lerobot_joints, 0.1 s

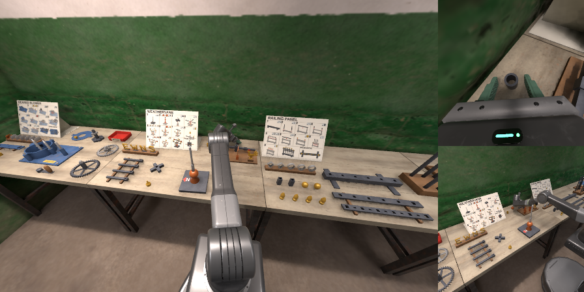R joints -11 89 23 -53 57 -89, 917 -20 33, 44 -59 -67, -81 -59 0, 57. Torso joints 421. Base. Head 7 38. Camera -80 12 737, 79 10 -61, 12 -99 0
{"j1.pos": -11.4, "j2.pos": 89.1, "j3.pos": 22.7, "j4.pos": -52.9, "j5.pos": 57.1, "j6.pos": -88.8, "grip.pos": 52, "t1.pos": 421.4, "forward.pos": 0.0, "left.pos": 0.0, "turn_left.pos": 0.0, "pan.pos": 7.1, "tilt.pos": 37.5}

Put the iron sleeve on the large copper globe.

{"j1.pos": -11.1, "j2.pos": 90.8, "j3.pos": 20.9, "j4.pos": -52.8, "j5.pos": 56.9, "j6.pos": -89.2, "grip.pos": 52, "t1.pos": 421.5, "forward.pos": 0.0, "left.pos": 0.0, "turn_left.pos": 0.0, "pan.pos": 7.0, "tilt.pos": 37.6}
